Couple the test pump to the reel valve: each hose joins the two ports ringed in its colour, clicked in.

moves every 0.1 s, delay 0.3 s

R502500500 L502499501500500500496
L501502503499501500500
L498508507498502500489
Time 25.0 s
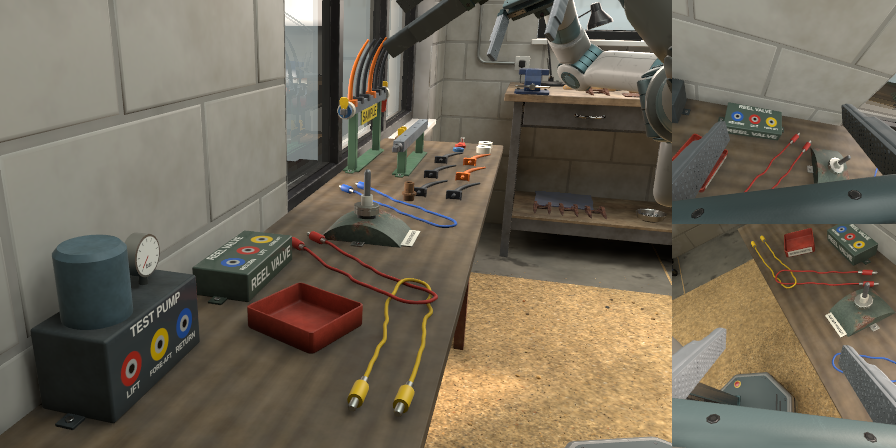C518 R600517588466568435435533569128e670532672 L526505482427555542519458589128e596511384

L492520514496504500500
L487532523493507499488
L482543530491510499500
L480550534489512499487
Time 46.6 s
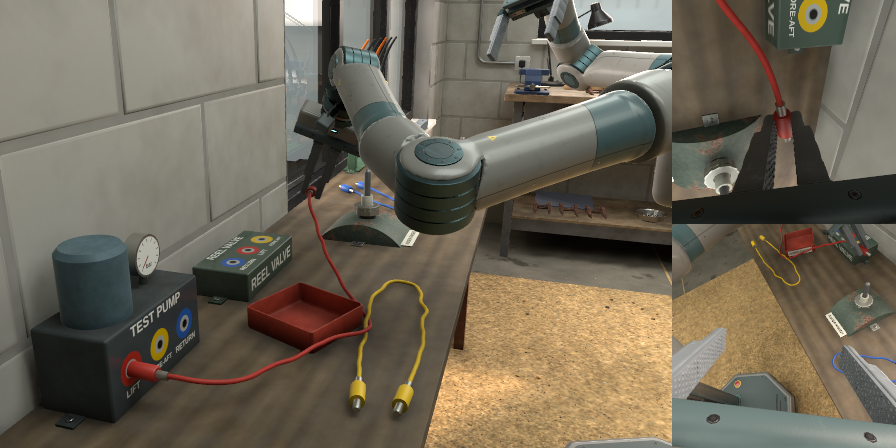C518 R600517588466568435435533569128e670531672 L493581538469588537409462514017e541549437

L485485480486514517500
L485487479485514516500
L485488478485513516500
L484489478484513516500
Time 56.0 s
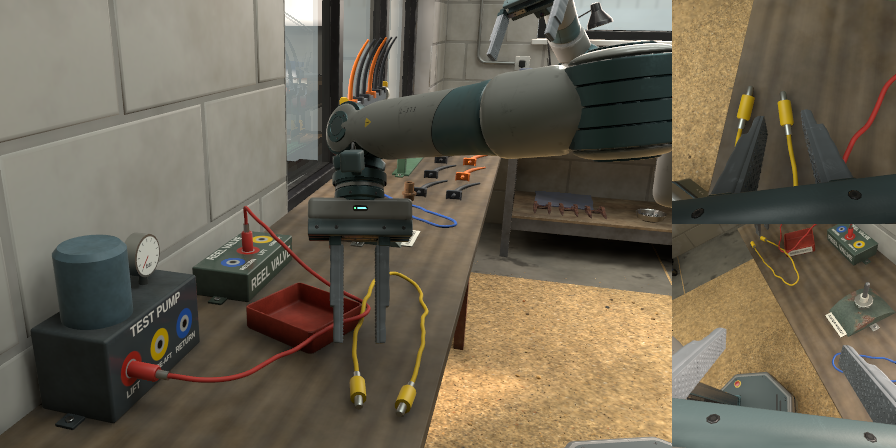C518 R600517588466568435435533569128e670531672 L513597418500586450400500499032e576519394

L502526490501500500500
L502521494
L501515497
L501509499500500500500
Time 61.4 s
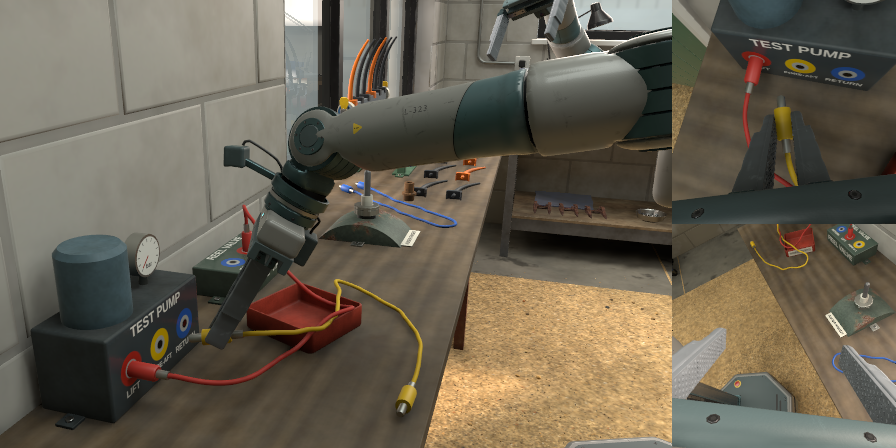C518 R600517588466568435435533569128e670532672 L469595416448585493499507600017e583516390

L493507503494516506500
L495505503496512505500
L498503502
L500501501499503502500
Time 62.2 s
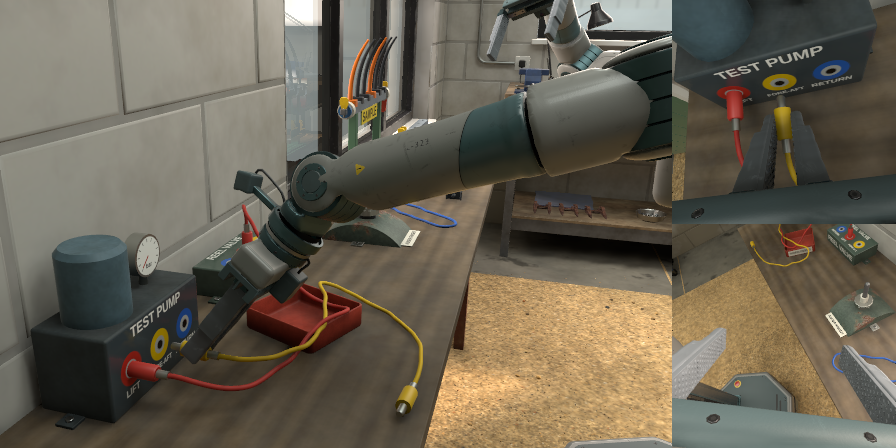C518 R600517588466568435435533569128e670531672 L463600418438579503528518594016e584517389

L497499503497499494500
L495499504497499491500
L494499504497498491500
L492499504498499493500
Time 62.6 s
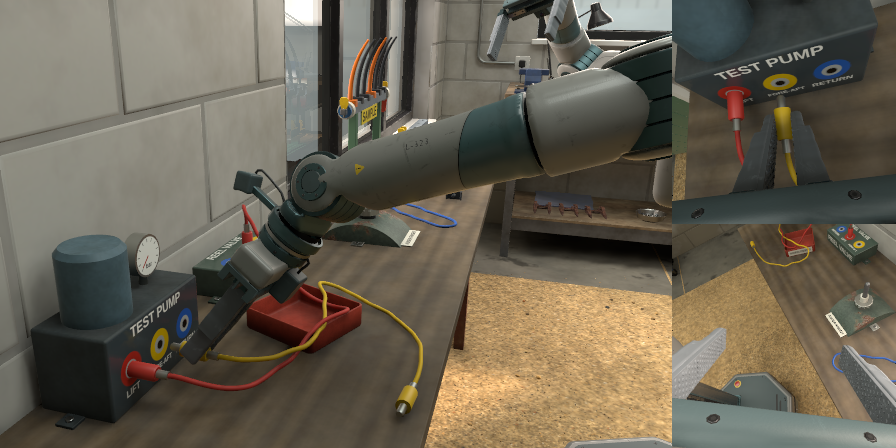C518 R600517588466568435435533569128e670531672 L462600418440580502529519594016e582518390

L490499505
L488499505
L486499505
L484500506500500502500
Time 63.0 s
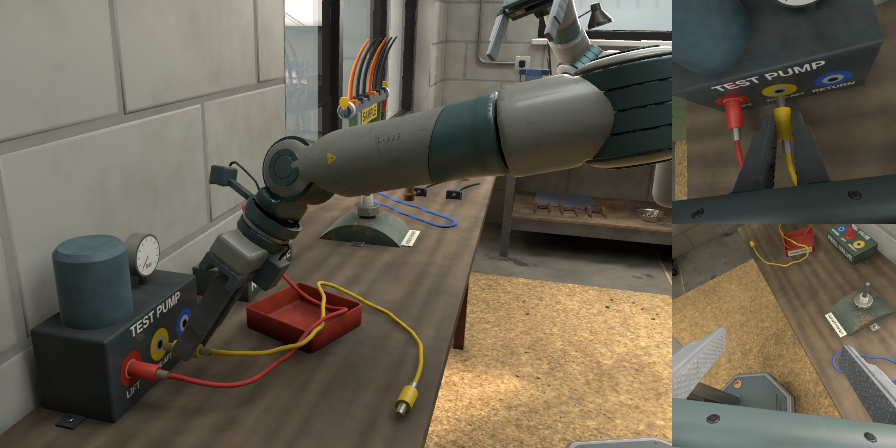C518 R600517588466568435435533569128e670531672 L459600419447585499529519594016e577521393

L483501506500500503500
L482501506501501505500
L480501507
L481501506
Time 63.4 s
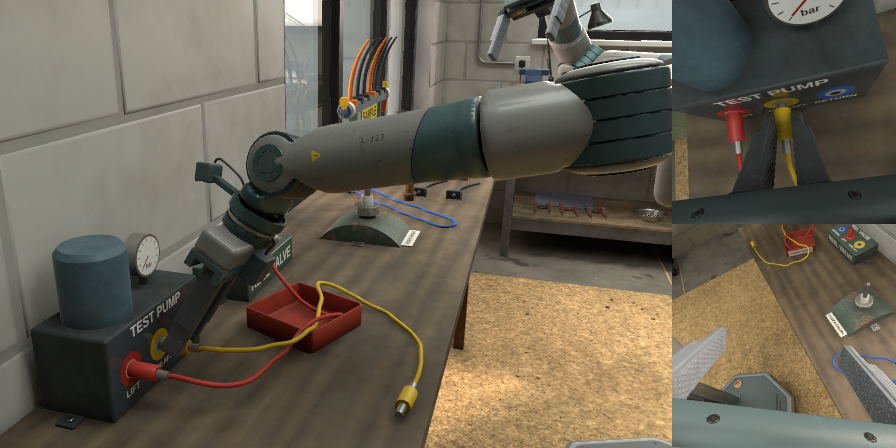C518 R601516588466568435435533569128e670531672 L456600420448585498529519594016e573523395

L484501505
L492500503501500504500
L498500501501500503500
L503499500500500502500
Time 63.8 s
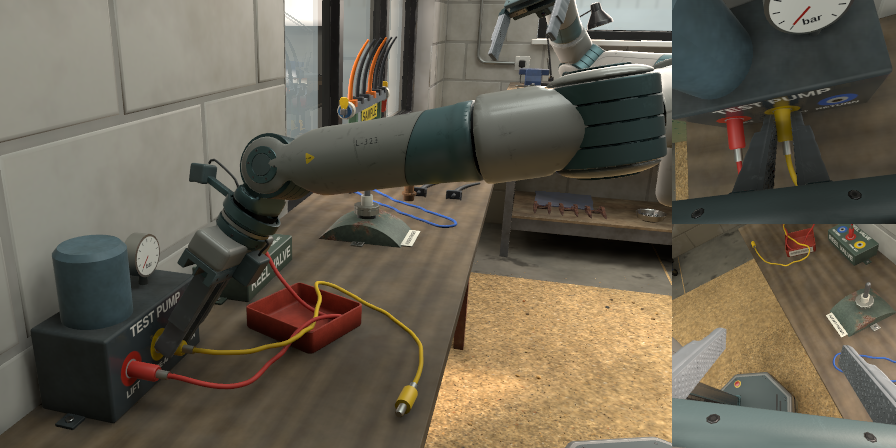C518 R601516588466568435435533569128e669532672 L455600420447585499529519594016e572524397

L508499499500501500500
L508499500
L507499500500501500500
hold
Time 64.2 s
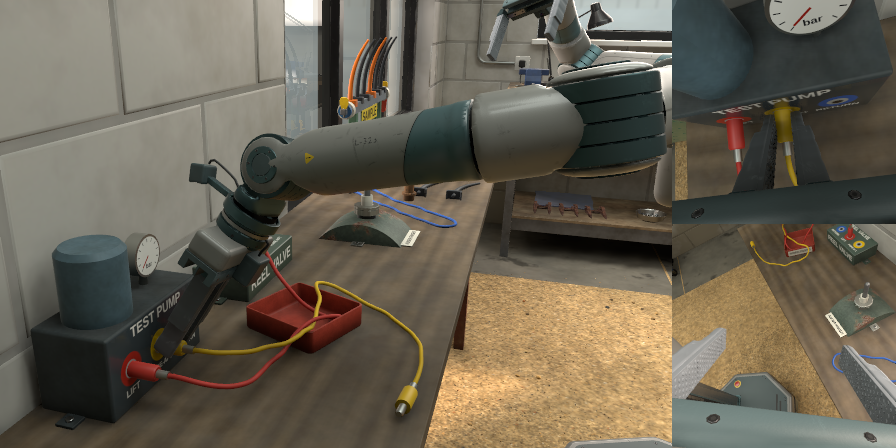C518 R600517588466568435435533569128e670532672 L455600420447585498528520594017e572523396

L506499501
hold
hold
R508501499502501501500 L507499500500500499517
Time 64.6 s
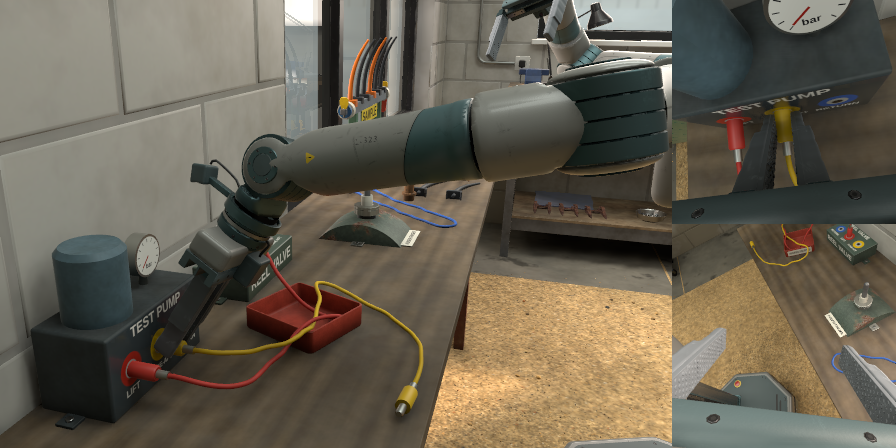C518 R600517588466568435435533569128e670531672 L455600420446584498528520594016e573523395

R514501498505501501500 L508498500
R525502496510502501500 L508493500
R534504494514503501500 L509488501
R541505492518504502500 L514478503501500499500
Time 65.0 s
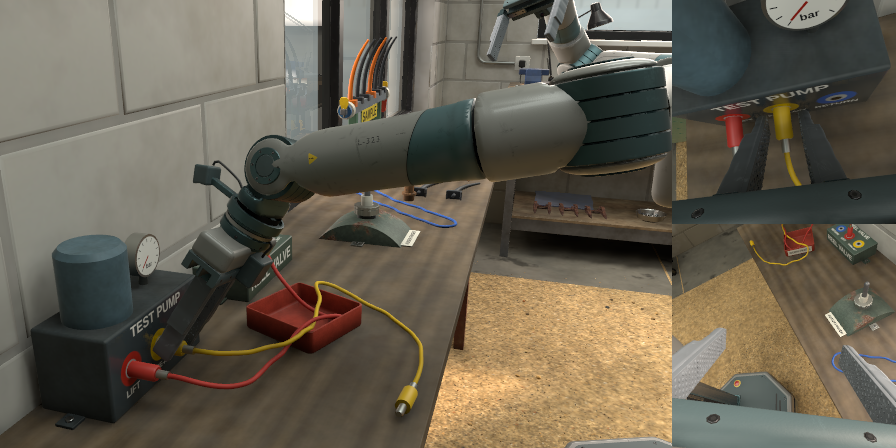C518 R602517588465569437436531570128e671531673 L456600420447585498528520594033e574522395

R546505491520505502500 L520467507502498499500
R547504492520505502500 L525458516505495499500
R544503493519504502500 L526454527507492499500
R534503495515503501500 L525453539510489498500
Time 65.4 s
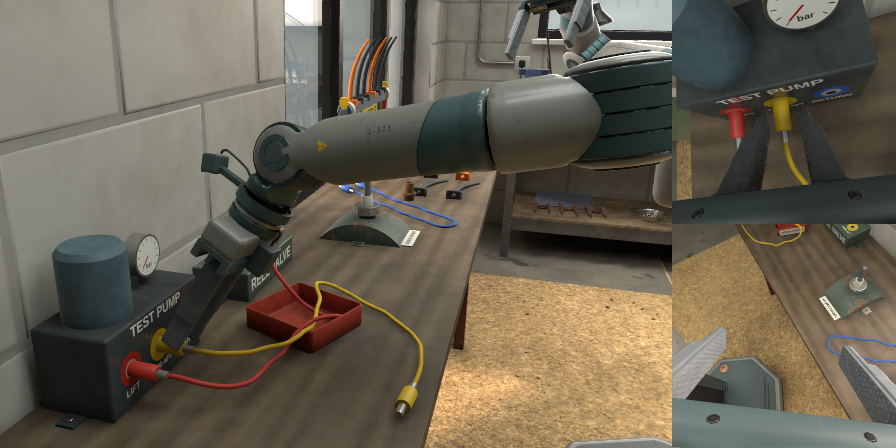C518 R613518586462579452438517577128e675520674 L460594421447585499528519594033e577520393

R524503497511502501500 L523455548512487498500
R514502499 L522461555513485497500e482512510
R508501500503501500500 L522468561513485497500e476516514
L522474565513484496500
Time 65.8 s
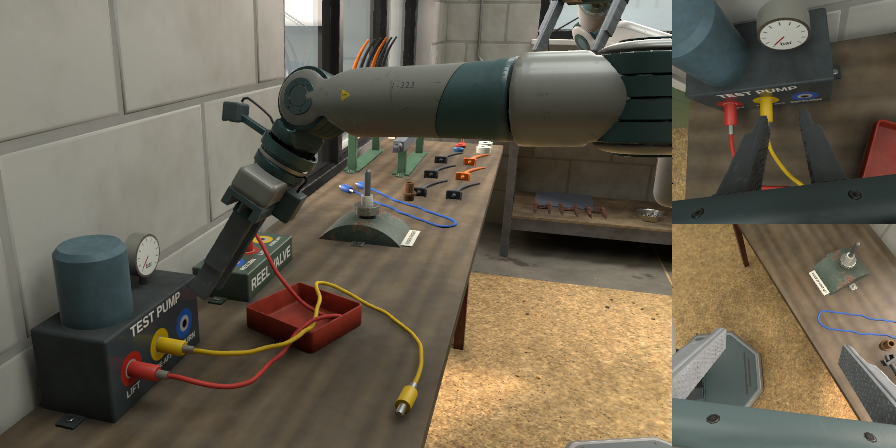C518 R624519584458585469442501581128e677508673 L467580431449586501518509598033e580518391

L522479568513484496500
L522483569513484496500
L522487570513484496500
L522490570513484496500
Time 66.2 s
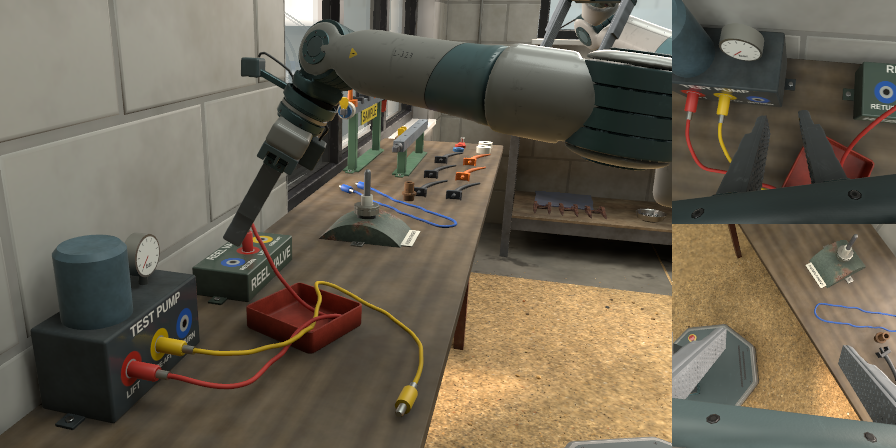C518 R626519584458586472442499582128e678505673 L474570452451587505500494600033e575521394

L522492571513484496500
L522493572513484496500
L522495572513484496500
L521496572513484495500
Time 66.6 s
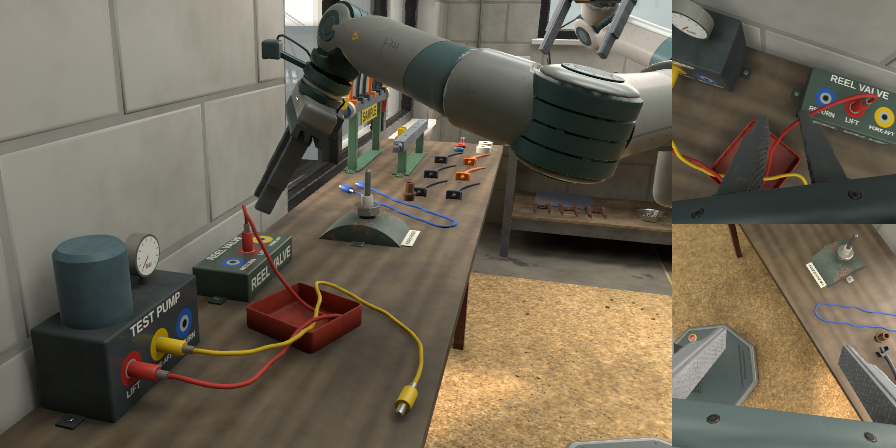C518 R626519584458586471442499582128e678505672 L480567474454588509482481596033e564526402

L521497572512484495500
L521498572512484495500e461518553
L521499573512484495500e464515553
L521500573512484494500
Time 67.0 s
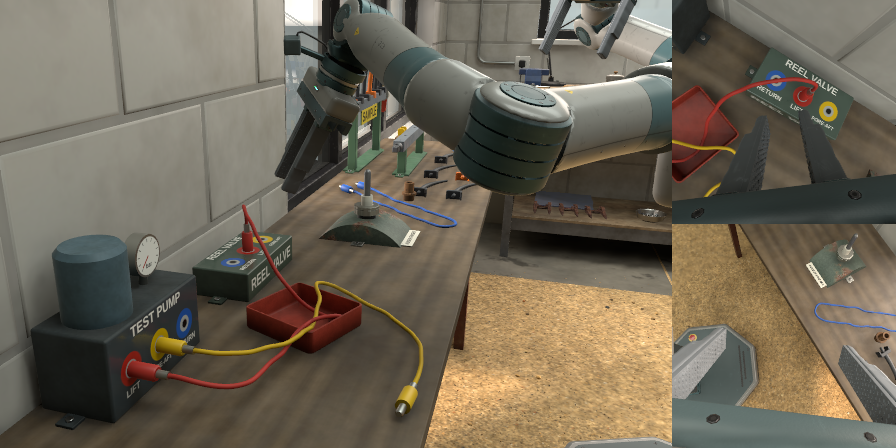C518 R626519584458586471442499582128e678505672 L487565497456589514464469588033e552532415

R502500500 L522500573512484494500
L522501572512484494500
L521502572512484494503
L521503572512483494500
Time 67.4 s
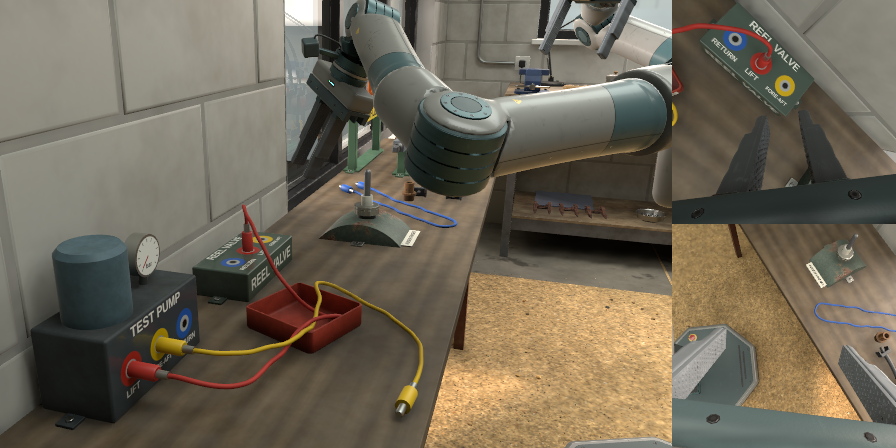C518 R626519584458586471442499582128e677505672 L493565520459590518447461575033e541536432

L521504572511483494500
L521505572511484493500
L521506572511484493500
L521507572511484493500
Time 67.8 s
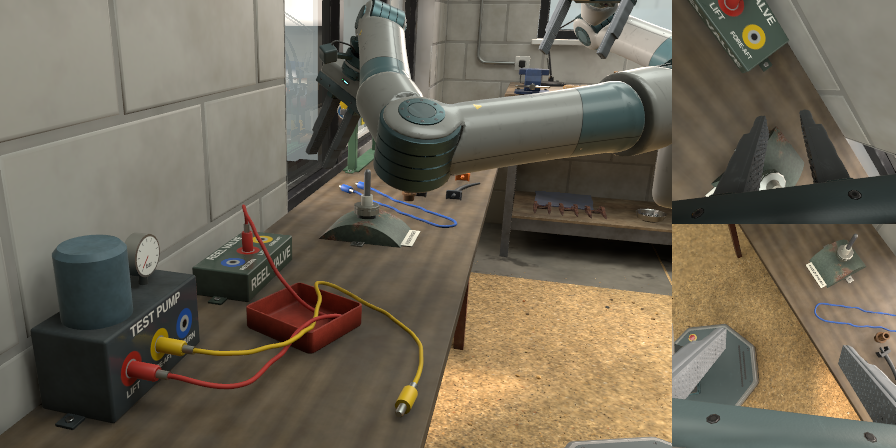C518 R626519584458586471442499582128e677505672 L499566543462590522432456558036e534540452

L521508572511484493500
L521509572511484493500
L520509572511484493500
L520510572510484493500
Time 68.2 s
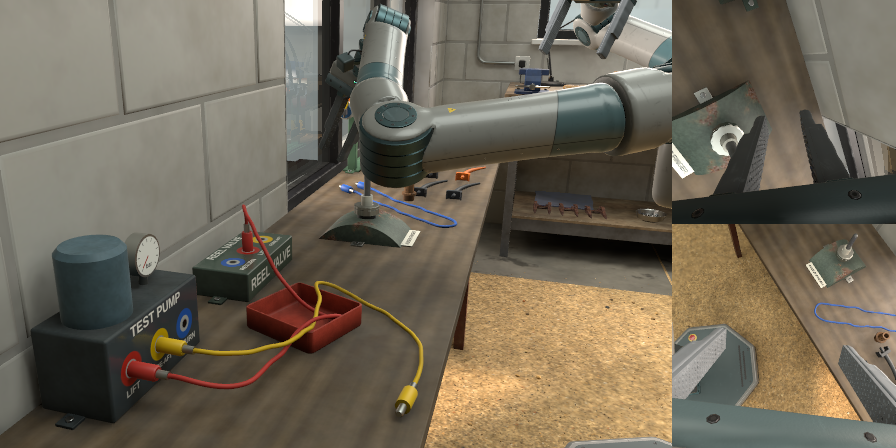C518 R626519584458586471442499582128e677505672 L505569567465590526419457540036e530544473

L520511571510484492503
L520512571510484492500
L520513571511483492500
L520514571511483492500
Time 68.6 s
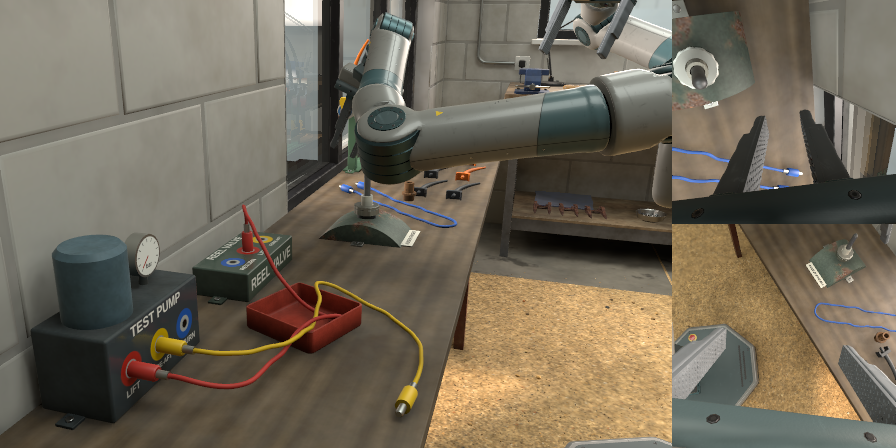C518 R626519584458586471442499582128e677505672 L511572590468590530410461520039e531548494

L520516570510484492500
L519518569510484492500
L518520567510484492500
L517523562510484491500
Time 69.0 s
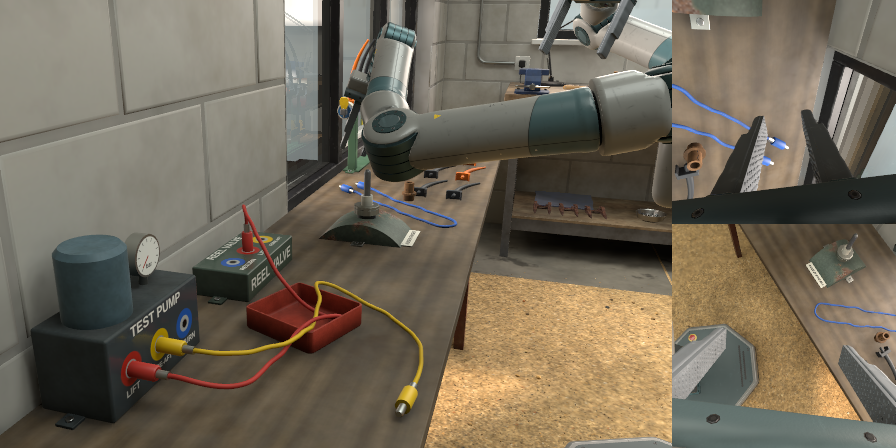C518 R626519584458586471442499582128e677505672 L517576613470589534405469498039e536552514

L515525556510484491503
L513527549509484491500
L511529544509484491500
L510529540509485491500e521514526
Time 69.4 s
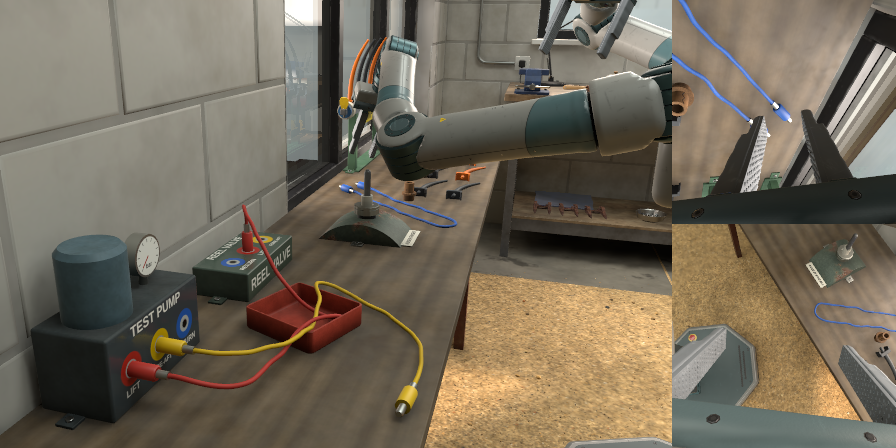C518 R626519584458586471442499582128e677505672 L522584633473589538404480478042e544557530

L509528537509486491500
L507523530507488493500
L506517521505491495500
L504509512
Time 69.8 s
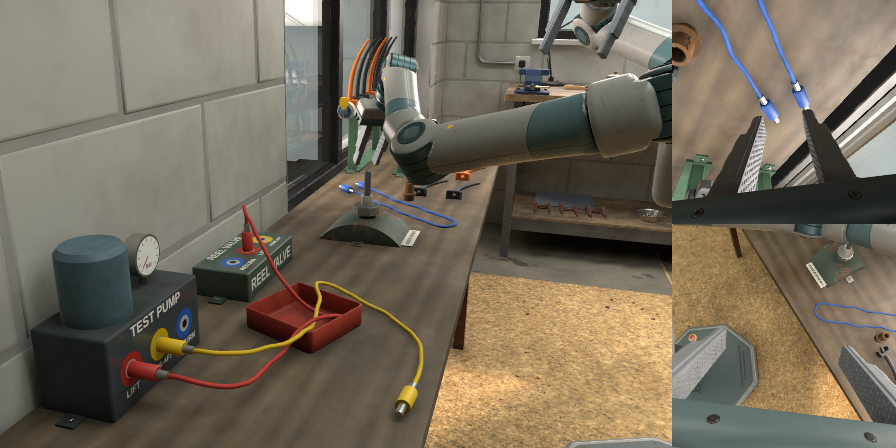C518 R626519584458586471442499582128e677505672 L525593647476588542408493461042e551561539

L503504505502498499500
hold
hold
hold
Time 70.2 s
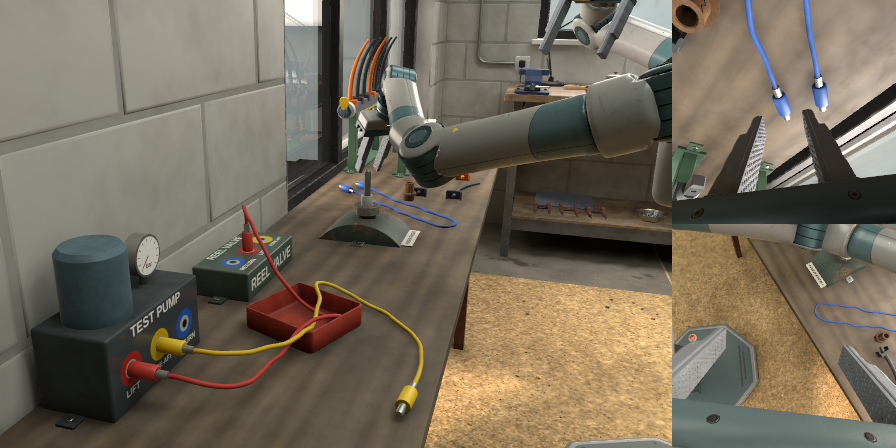C518 R626519584458586471442499582128e677505672 L526597653477587543412499453042e554563543

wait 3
R504500499
hold
hold
R503500500
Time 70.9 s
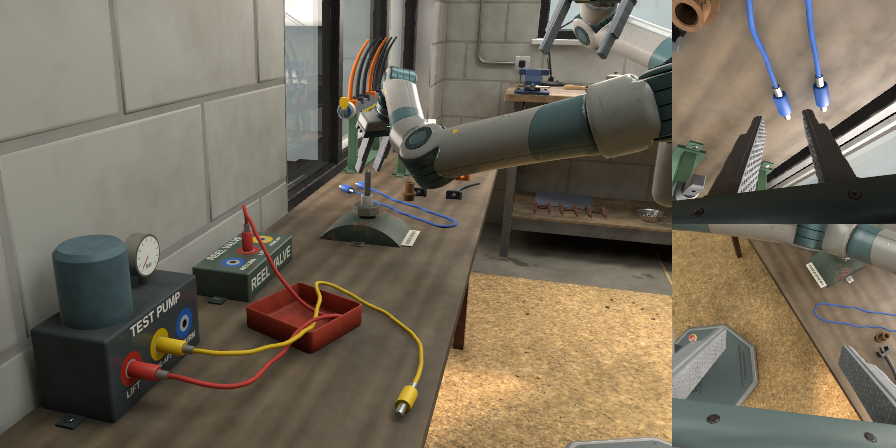C518 R626519584458586471442499582128e677505672 L526597653477587544412500453042e554563543

hold
hold
L501505502500498500496
L499510505500495500489
L497519510500492500500
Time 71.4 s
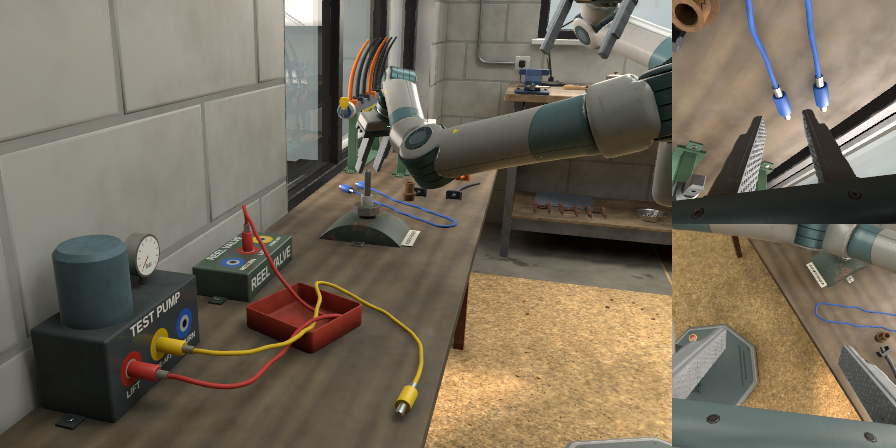C518 R626519584458586471442499582128e677504672 L526597653477587544412500453042e554563543

L496525512500490500500
L497528511500492500500
L498526508501494500500
L499520504
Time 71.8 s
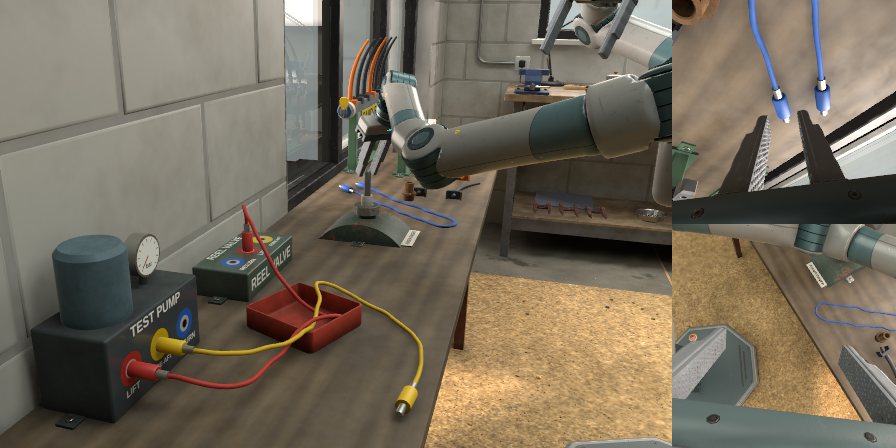C518 R626519584458586471442499582128e677504672 L524602655474587542415500447031e557564546

L500514502
hold
hold
hold
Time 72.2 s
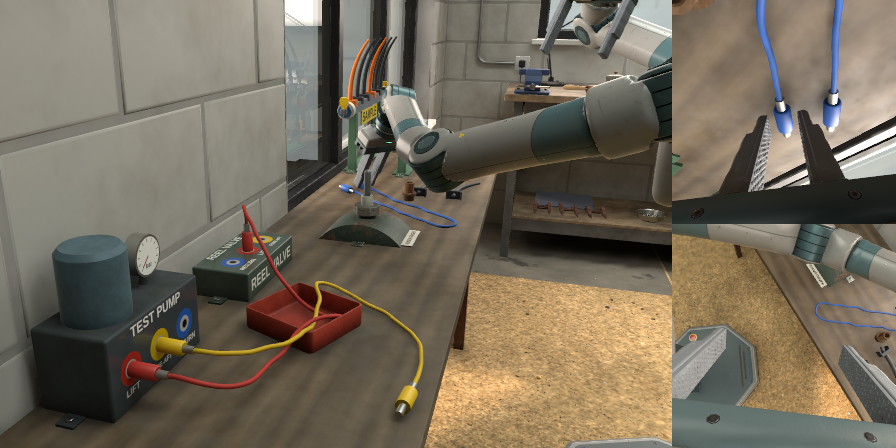C518 R626519584458586471442499582128e677504672 L523609657472587541418501443031e560567547

L502500499500500500468
L502500499
hold
hold
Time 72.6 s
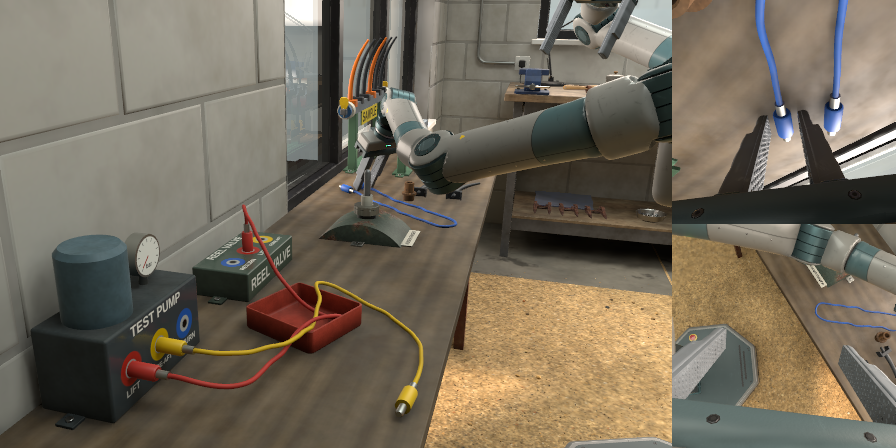C518 R626519584458586471442499582128e677504672 L523610657472587541418501443022e560567547

L502499500
L502494500
L502486499
L502472499
L502461499
L502458500
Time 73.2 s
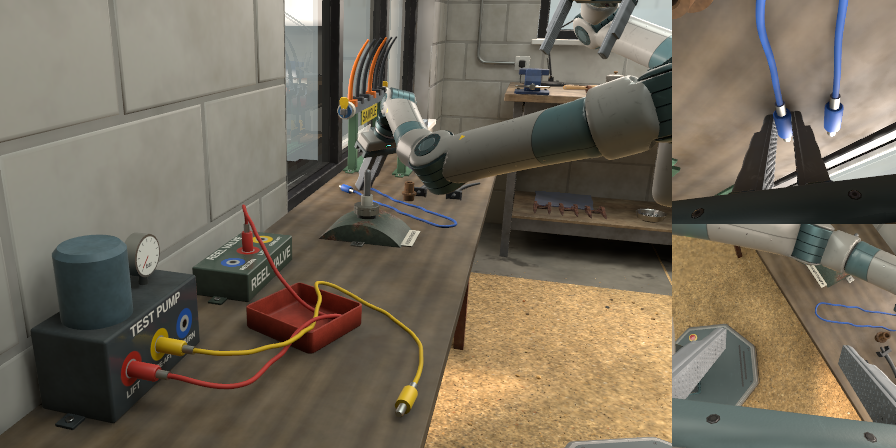C518 R626519584458586471442499582128e677504672 L523610657472587541418501443017e560567547

L502464500
L502477500
hold
hold
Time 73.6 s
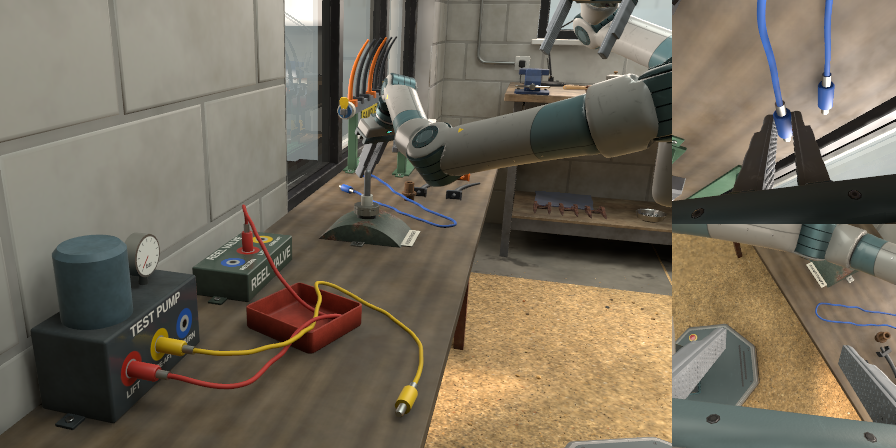C518 R626519584458586471442499582128e677504672 L523598657472587541418501443017e558561549

hold
hold
L507494497499502502500
L513487493497504504500
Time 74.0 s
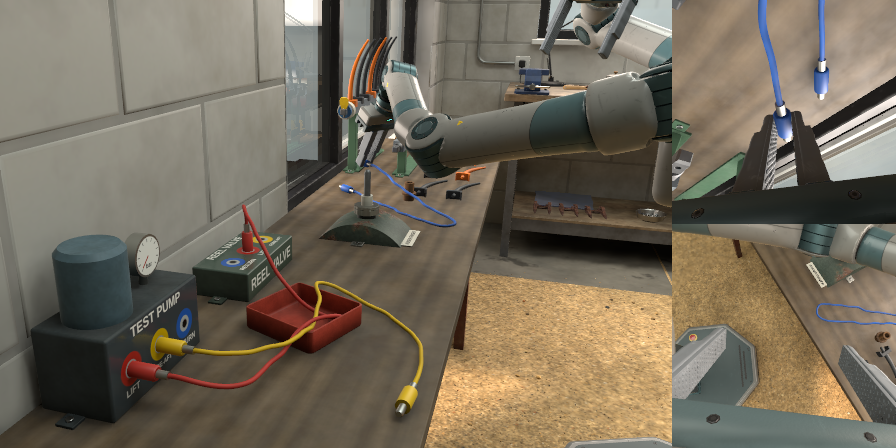C518 R626519584458586471442499582128e677504672 L523594657472587541418501443017e558559549

L523475487495507507500e493491496
L532465481493509509500e491487494
L538458474491511511500
L540456467490513512500
L538456460489514512500
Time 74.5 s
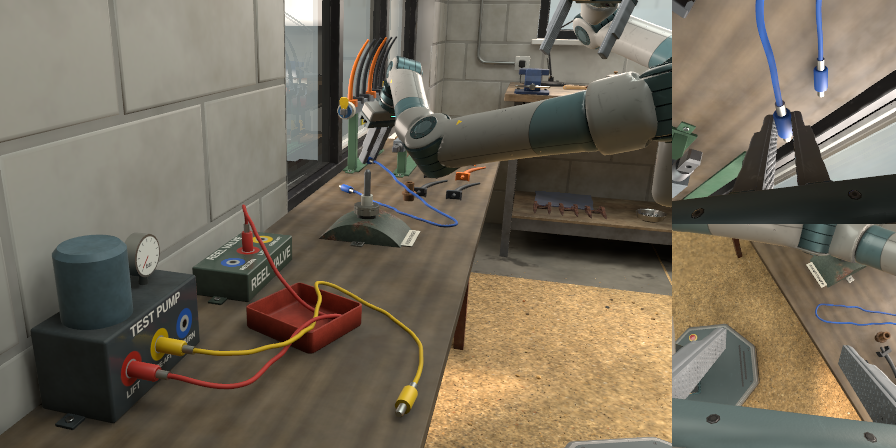C518 R626519584458586471442499582128e677504672 L527590655469586540415495447017e556558548

L536458454488514512500e481475483
L531462448487514512500e474461475
L526466442487514512500e469448467
L520472436487514512500e466440456
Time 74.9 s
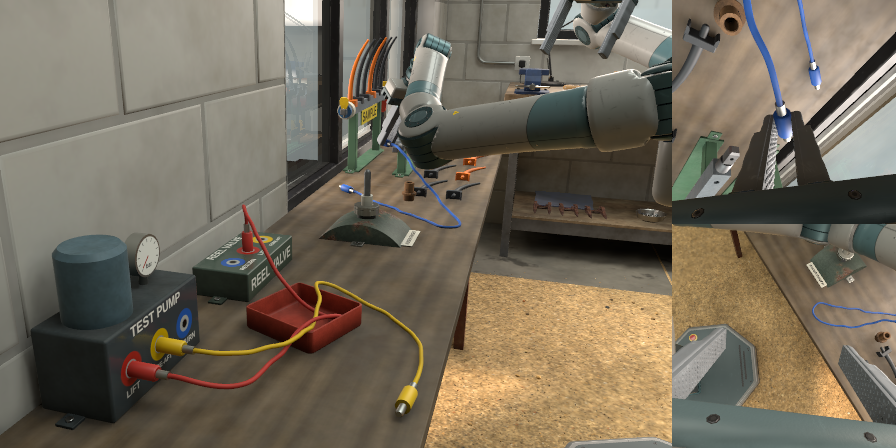C518 R626519584458586471442499582128e677504672 L539575645463585537411479460017e552552544

Re493506499 L514477432486514511500e468436449
L508483428486513511500e471434443
L504488427486513510500e477435441
L499493426485513510500e482435437
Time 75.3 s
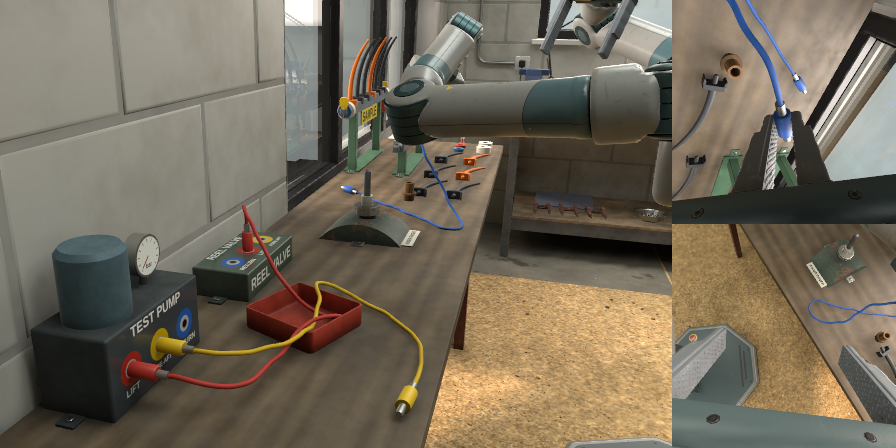C518 R626519584458586471442499582128e677504672 L547565627456584532410461478017e542534533

L495497425485512510500e485447435
L491500425485512510500e487466436
L488503425485512509500e488485436
L484506427484512509500e488497435
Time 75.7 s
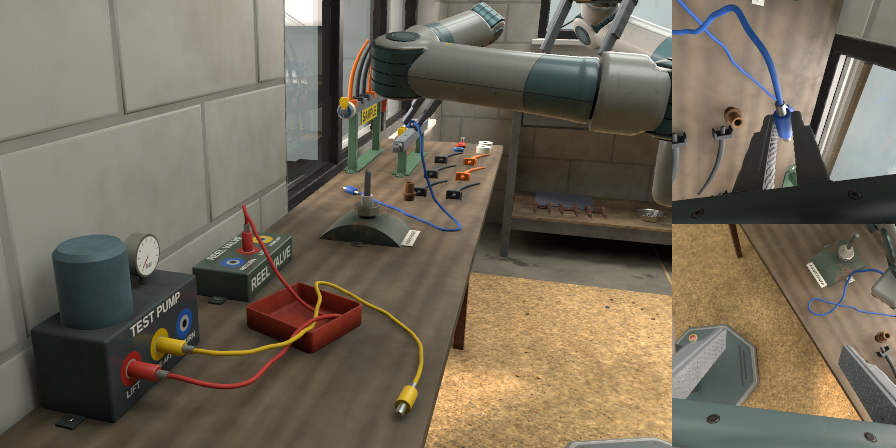C518 R626519584458586471442499582128e677505672 L547561604449582527415448498017e535512515

L482508428484512510500e490503435
L480510430484512510500e492507433
L479512430484512510500e495509431
L476513432484512509500
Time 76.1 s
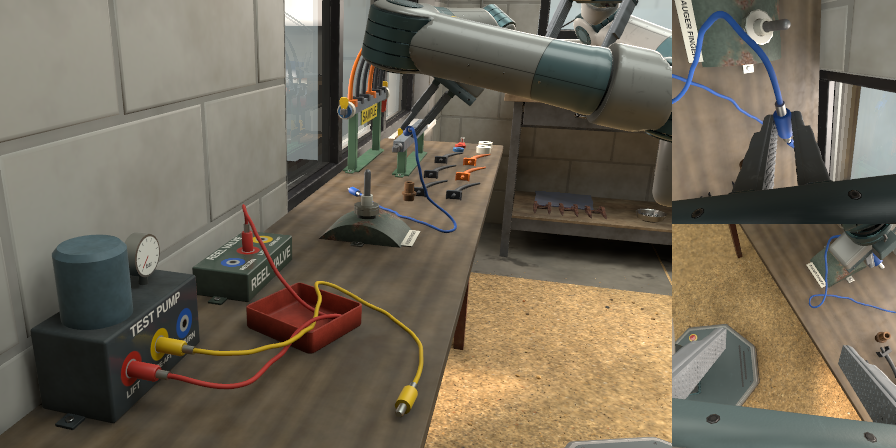C518 R626519584458586471442499582128e677505672 L542562580444580522422440518017e532507495

L475514433484512509500
L472515434484512509500
L471516435484511509500
L469517437483511509500
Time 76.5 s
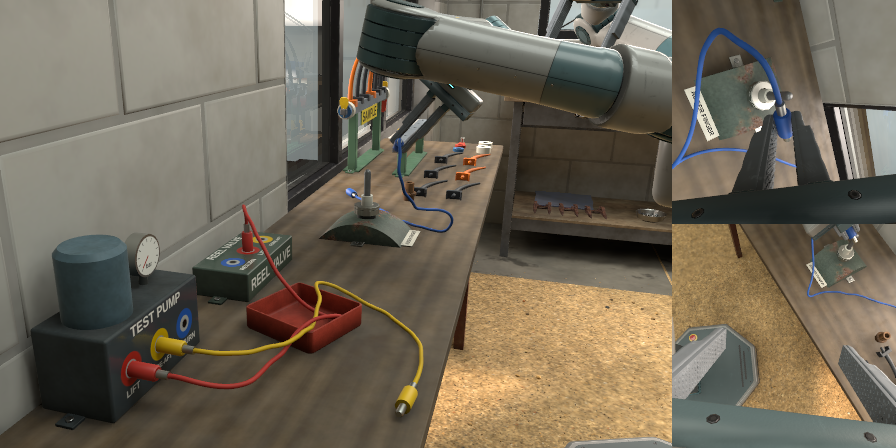C518 R626519584458586471442499582128e678505672 L534565558438577517433437539017e531509474

L467518438483511509500
L465519440483511509500e522524425
L462519441483511509500e527523428
L460519443483510508500e529525433
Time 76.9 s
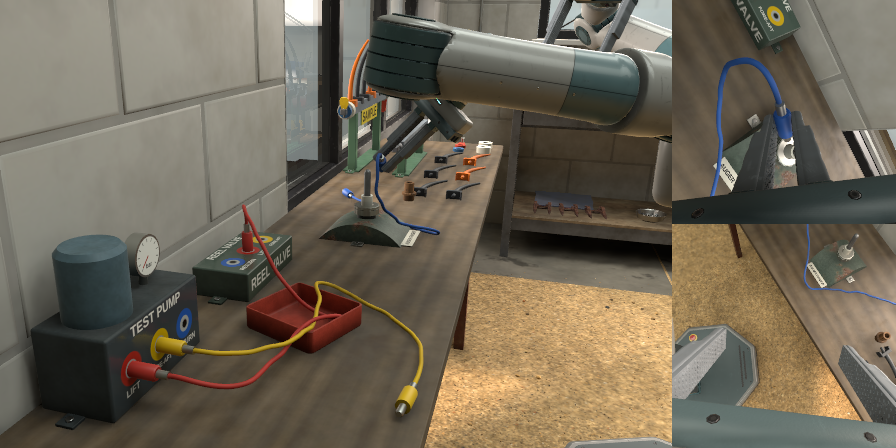C518 R626519583458586471442499582128e678505672 L524571537432573512446440558017e534515451

L457519445482510508500
L454519448482510508500
L450518452482510508500
L448517456482510508500
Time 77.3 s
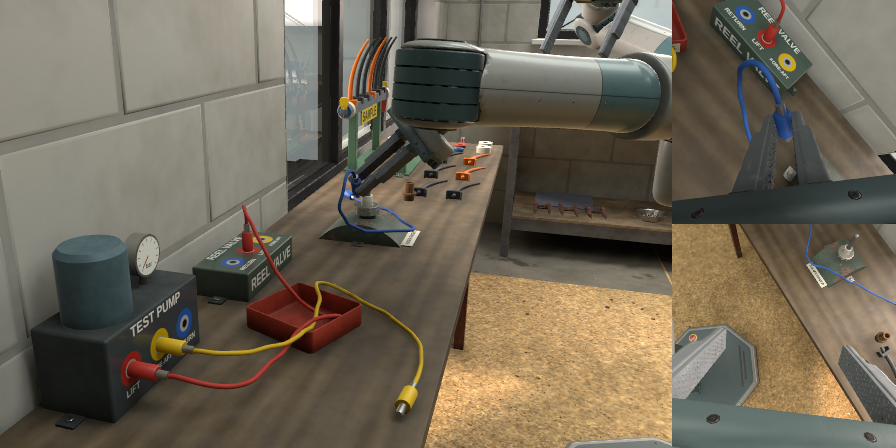C518 R626519583458586471442499582128e678505672 L511577518427568508459448575017e543522429

L447515461482510508500
L449513467481510507500
L451510474481509507500
L454508482481509507500
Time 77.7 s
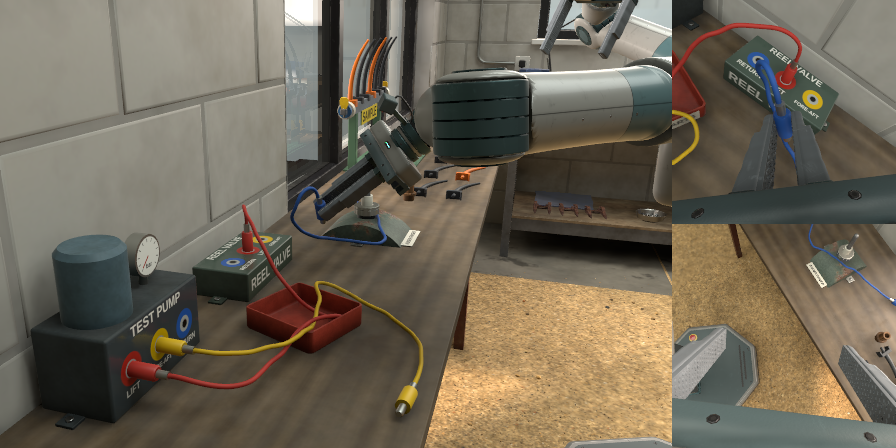C518 R626519583458586471442499582128e678505673 L495583503422563503472461588017e552528416

L456505487481509507500
L459504489482508506500
L462503490483507506500
L469503492486506505500
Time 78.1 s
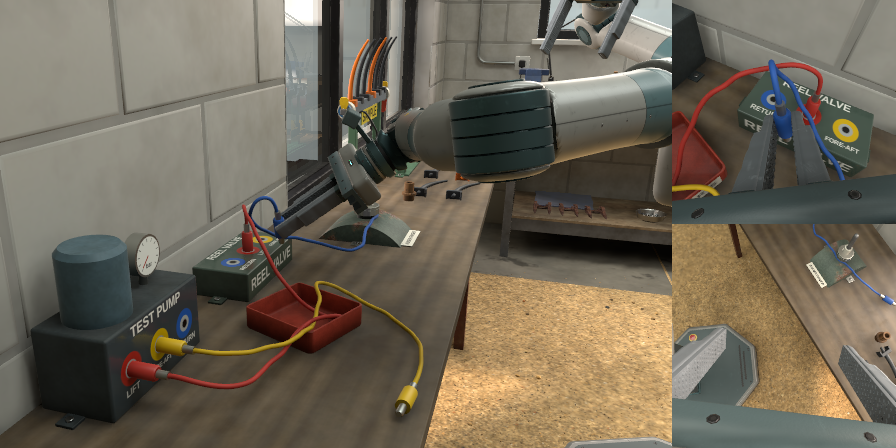C518 R626519584458586471442499582128e678505673 L478587494418557499484479596017e553529414

L478502495489504504500
L488501497
L495500499497501501500
hold
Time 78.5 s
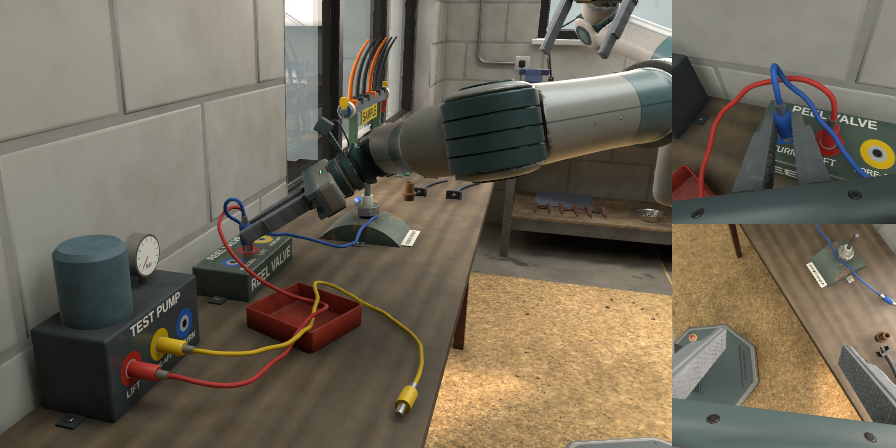C518 R626519584458586471442499582128e678505673 L466588491414552495492496600017e551530416

L501499500
hold
hold
L500503502
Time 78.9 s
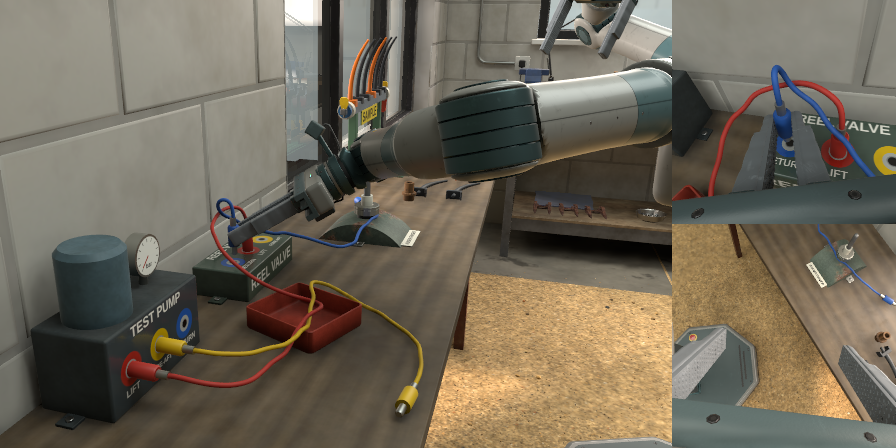C518 R626519584458586471442499582128e678505673 L464588490414550495494500600017e551530417

L499507503500501501500
L499512503e492500509
L500513501e492501510
L501511501e493500509
L502509500
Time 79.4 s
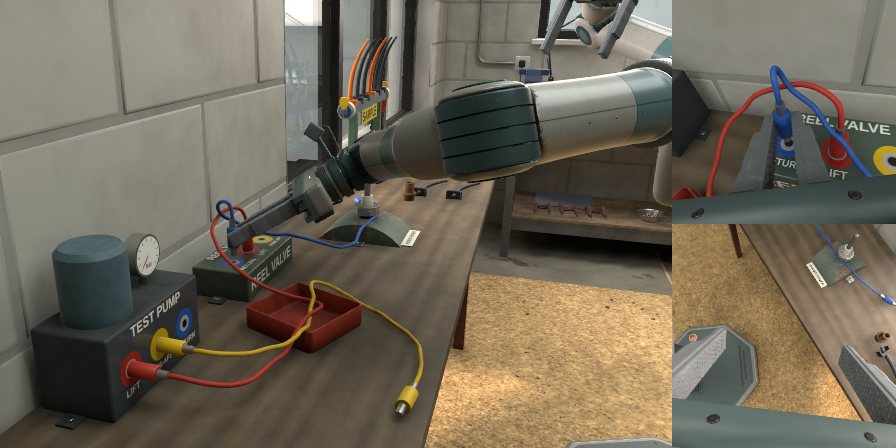C518 R626519584458586471442499582128e678505673 L463590491413550495494500600017e550530418

hold
hold
hold
L502506501
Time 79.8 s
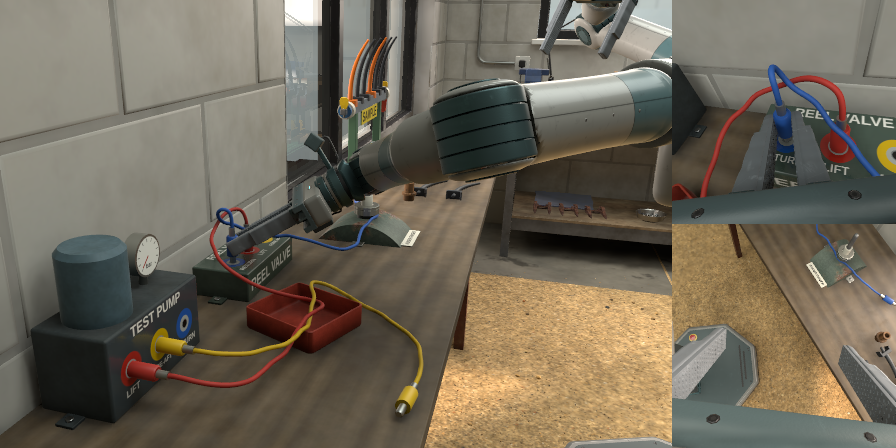C518 R626519583458586471442499582128e678505673 L463593491413549495495500600017e550530419

L502510501
L501516500500500497500
L501522500501500496500
L501525500501500495500
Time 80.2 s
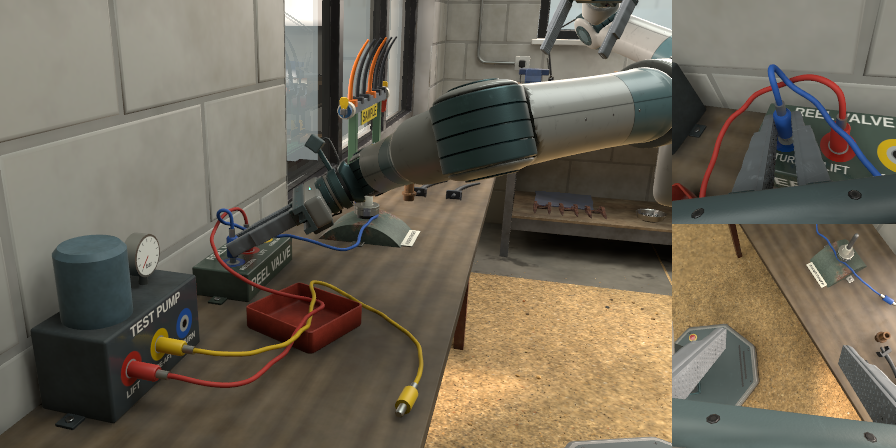C518 R627519583458586471442499582128e678505673 L463594491413549495494500600017e549530419

L501529500
L501527500500501494500
L501524500
L501518500500501495500
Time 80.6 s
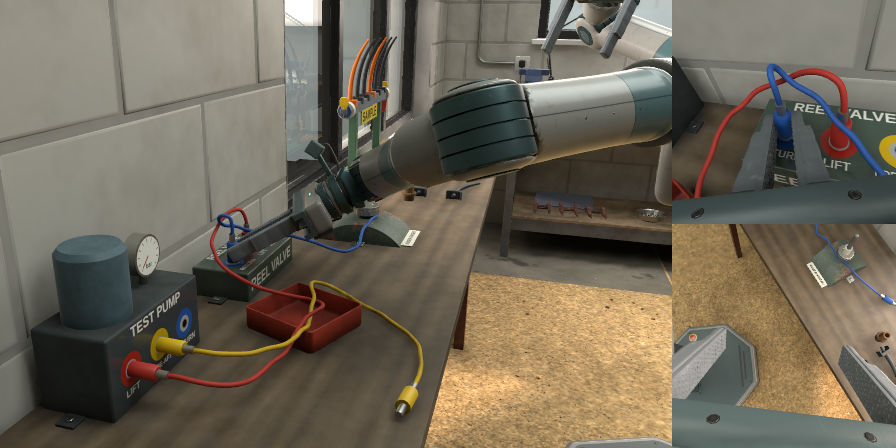C518 R627519584458586471442499582128e678505672 L463596491413549495494499600017e549531420

L502510500500501496500
L502503500500501497500
L502496500500501498500
L502495501
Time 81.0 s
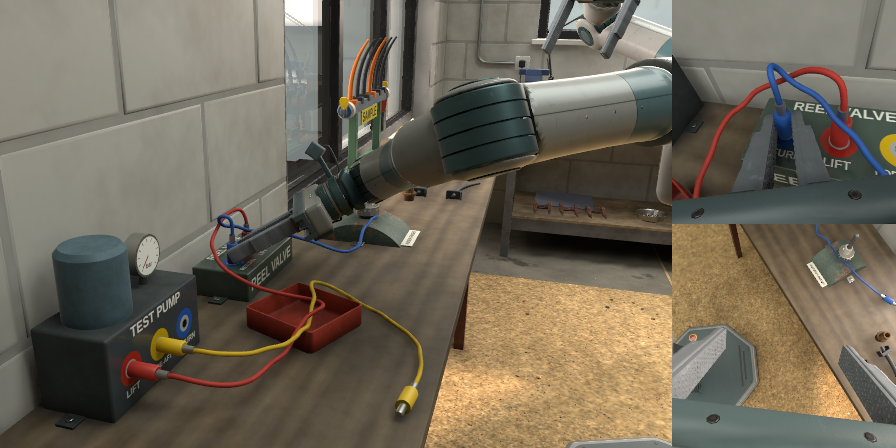C518 R627519584458586471442499582128e677505672 L463596491413549495494500600017e549531420

L502494501
L502494501500500500500
hold
hold
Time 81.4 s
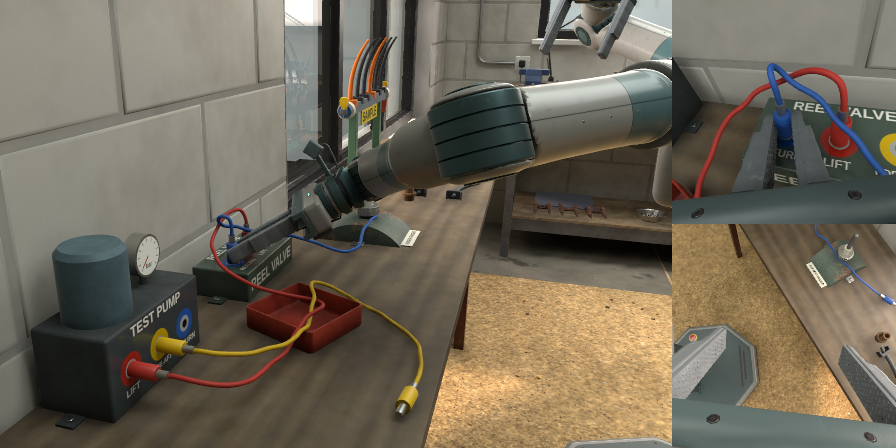C518 R626519584458586471442499582128e678505672 L463596491414550495495500600017e549531419

hold
L502495501500500502516
hold
hold
L503502499
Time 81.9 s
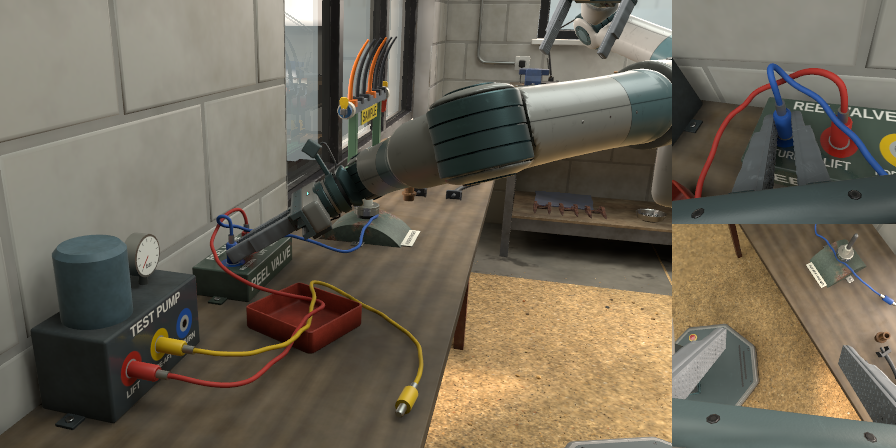C518 R626519584458586471442499582128e678505673 L463596491414551495495500600019e549531419

L504501499
L509497500
L518490501500500499500
L529482503500501499500
